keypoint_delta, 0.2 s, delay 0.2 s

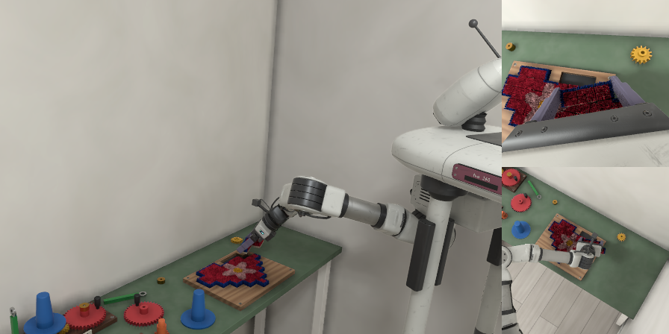R 22 742 1523, -64 75 18, 27 1 96, 90. Base. Camera 814, 2 29 96, 100 -6 0

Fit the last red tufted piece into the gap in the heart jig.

R440507466492500575557498532 B500500500
